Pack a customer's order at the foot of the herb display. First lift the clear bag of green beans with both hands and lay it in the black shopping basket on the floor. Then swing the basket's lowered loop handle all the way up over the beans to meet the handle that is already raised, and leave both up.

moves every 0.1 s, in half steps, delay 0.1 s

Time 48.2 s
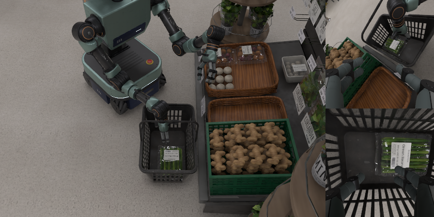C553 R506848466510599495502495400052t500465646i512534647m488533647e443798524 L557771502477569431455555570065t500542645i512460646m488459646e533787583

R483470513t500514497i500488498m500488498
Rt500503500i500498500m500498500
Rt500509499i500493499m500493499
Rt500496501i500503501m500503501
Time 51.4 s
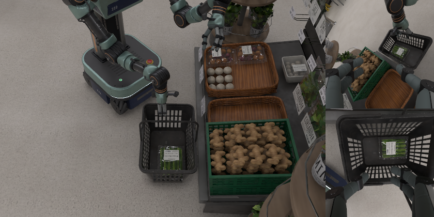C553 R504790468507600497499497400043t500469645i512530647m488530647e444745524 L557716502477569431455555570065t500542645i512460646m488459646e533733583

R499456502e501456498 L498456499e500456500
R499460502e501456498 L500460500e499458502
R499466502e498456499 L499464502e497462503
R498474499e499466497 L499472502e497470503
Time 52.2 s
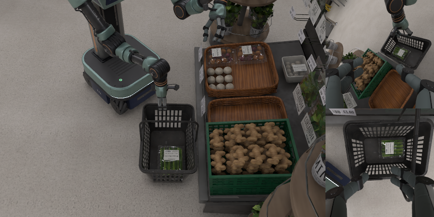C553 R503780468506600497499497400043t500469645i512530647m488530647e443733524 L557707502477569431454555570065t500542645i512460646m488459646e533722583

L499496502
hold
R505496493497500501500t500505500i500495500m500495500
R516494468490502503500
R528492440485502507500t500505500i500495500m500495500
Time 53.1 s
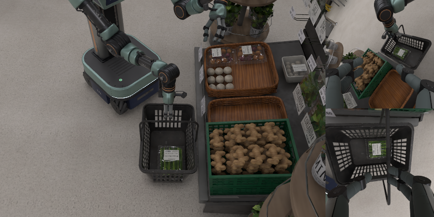C553 R511780451500599484497484401028t500477645i512523646m488523646e451723513 L557707502477569431454555570065t500542645i512460646m488459646e533722583

R503530474t500499500i500501500m500501500
R502532484t500505499i500497499m500497499
R502532490t500499501i500501501m500501501
R499528496t500504500i500497500m500497500
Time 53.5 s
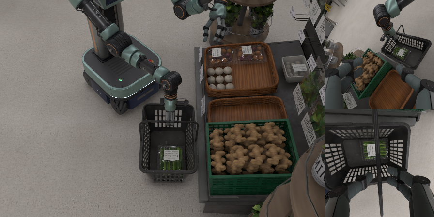C553 R512787447499599483498483401025t500480645i512522646m488521646e453720509 L557707502477569431455555570065t500542645i512460646m488459646e533722583

R499514497t500498501i500501501m500501501
Ri500499500m500499500
hold
Rt500505500i500495500m500495500
Rt500505500
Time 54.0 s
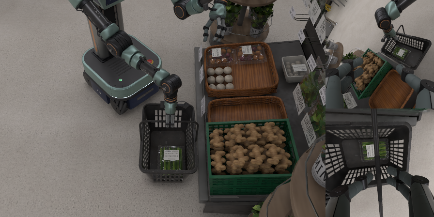C553 R512789446499599483498483402026t500478646i512521646m488521647e453719508 L557707502477569431455555570065t500542645i512460646m488459646e533722583

Rt500505500i500495500m500495500
Rt500505500i500495500m500495500
Rt500505500i500495500m500495500
Rt500505500i500495500m500495500
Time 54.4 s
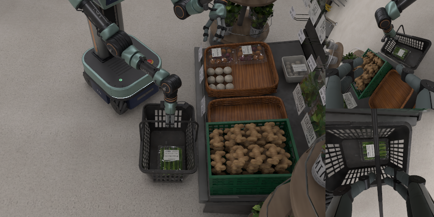C553 R512789446499599483498483402015t500484646i512516646m488516647e453719508 L557707502477569431455555570065t500542645i512460646m488459646e533722583

Rt500505500i500495500m500495500
Rt500505500i500495500m500495500
Rt500505500i500495500m500495500
Rt500505500i500495500m500495500
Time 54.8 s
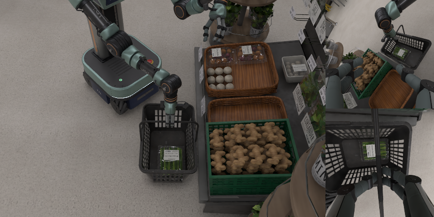C553 R512789446499599483498483402002t500491646i512510647m488509647e453719508 L557706502477569431455555570065t500542645i512460646m488459646e533722583

Rt500502499m500497499
Rt500510494i500493496m500492496
Rt500518490i500487493m500486493
Rt500523486i500483491m500483491
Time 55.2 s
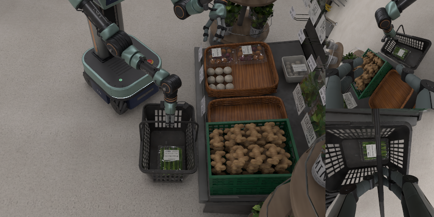C553 R512790446499599483498483401000t500493645i512506646m488506646e453719508 L557707502477569431455555570065t500542645i512460646m488459646e533722583

Ri500485492
Rt500520488i500484492m500484491
Rt500519489m500484492
R499480502
R499466502
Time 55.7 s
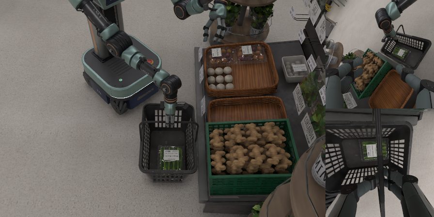C553 R512790446499599483498483401000t500496644i512505645m488505645e453719508 L557707502477569431455555570065t500542645i512460646m488459646e533722583

R496444499498498499500
R492422493498496499500
R480414484500492500500
R468416476500488500500
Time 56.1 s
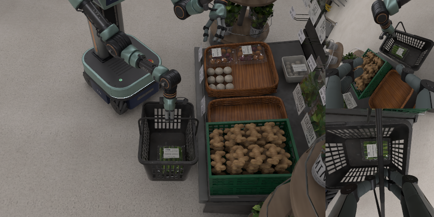C553 R510777445500598483501483402000t500496644i512505645m488505645e451721509 L557707502477569431455555570065t500542645i512460646m488459646e533722583

R458440470500484500500
R451462465500480500500
R440480461500478500500
R434488459500474500500
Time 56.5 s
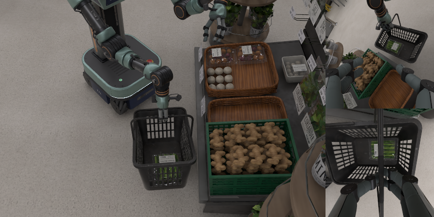C553 R500770438502599483514483402000t500496644i512505645m488504645e444724505 L557707502477569431455555570065t500542645i512460646m488459646e533722583

R427490461500470500500
R423492461500468500500
R422492468498468499500
R418490468498466499500
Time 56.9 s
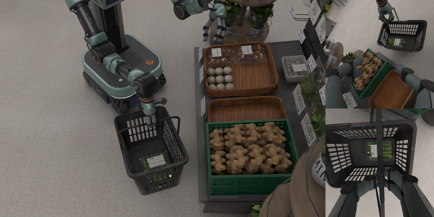C553 R487770430506599484532483407000t500496644i512505645m488504645e435726501 L557707502477569431455555570065t500542645i512460646m488459646e533722583

R417490476500464500500
R418490481500464500500
R421492490500464500500
R420490497500464500500
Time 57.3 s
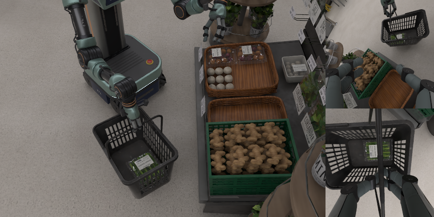C553 R470770425510598486554483418000t500496644i512505645m488504645e419729496 L557707501477569431455555570065t500542645i512460646m488459646e533722584

R426492505500466500500
R430492511500468500500
R435492515500470500500
R436490517500470500500
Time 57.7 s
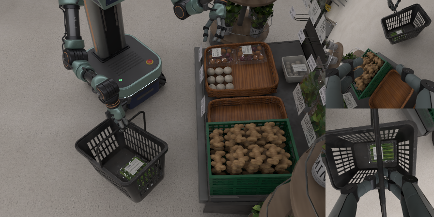C553 R453770427513598489575483436000t500496644i512505645m488504645e398729495 L557707501477569431455555570065t500542645i512460646m488459646e533722583

R445492523500474500500
R451498523500476500500
R458504523500480500500
R465508519500484500500
